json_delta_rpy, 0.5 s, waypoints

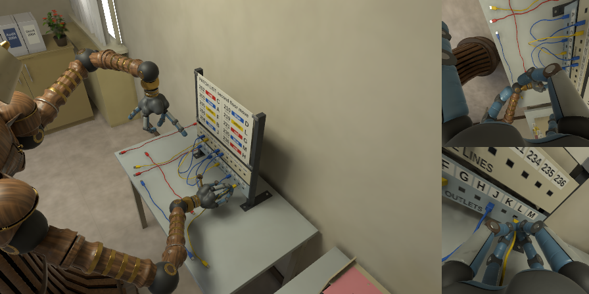R 860 -14 888, 99 12 -9, 9 -97 -23, 0, tips 0 -8 177, 8 2 177, 1 12 178, -12 -4 178. L 589 205 1198, 0 0 -100, 76 64 0, 21, tips 0 20 163, 146 0 158, 0 -20 163, -146 0 157. Base. Camera 374 -921 2049, 33 68 -65, 91 -42 2

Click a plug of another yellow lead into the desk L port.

{"right": {"position": {"x": 15.1, "y": 4.0, "z": 0.0}, "rotation": {"roll": -0.3, "pitch": 0.1, "yaw": -0.2}, "thumb": {"thumb_x": 0.0, "thumb_y": 8.1, "thumb_z": -4.7}, "index": {"index_x": -11.2, "index_y": -1.9, "index_z": -7.1}, "middle": {"middle_x": -0.2, "middle_y": -15.2, "middle_z": -9.1}, "ring": {"ring_x": 13.1, "ring_y": 3.9, "ring_z": -8.1}}, "left": {"position": {"x": -0.2, "y": -0.5, "z": 0.1}, "grip": 0.10, "thumb": {"thumb_x": 0.0, "thumb_y": -0.3, "thumb_z": 0.0}, "index": {"index_x": -0.5, "index_y": 0.0, "index_z": 0.7}, "middle": {"middle_x": 0.0, "middle_y": -0.3, "middle_z": 0.2}, "ring": {"ring_x": 1.2, "ring_y": 0.0, "ring_z": 1.0}}, "base": {"forward": 0.0, "left": 0.1, "turn_left": 0.0}}
